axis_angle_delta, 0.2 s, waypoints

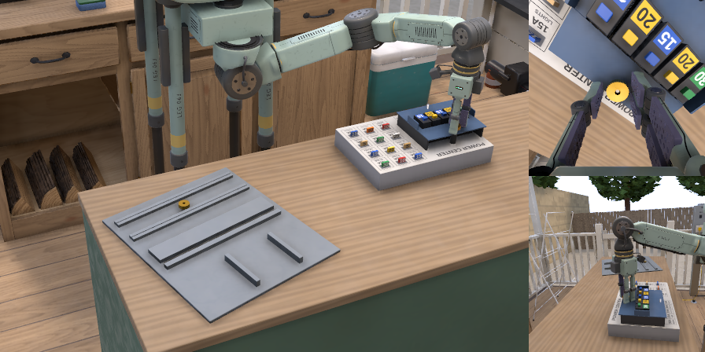R 628 433 974, 0 0 -100, -65 76 0, 34. Base. Camera 2031 -745 2005, -75 34 -56, 41 91 2

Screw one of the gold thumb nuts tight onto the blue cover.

position: 0.0 0.0 0.0; rotation: 0.00 0.00 1.00 29.2
base: 0.0 0.0 0.0
